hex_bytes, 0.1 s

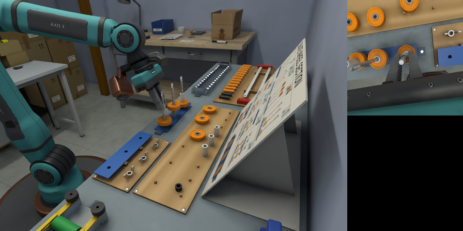R -59 319 639, 35 92 -15, -40 0 -92, 15. Camera 397, -3 49 87, 100 6 0

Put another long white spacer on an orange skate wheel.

7F47FF821800800800EE3
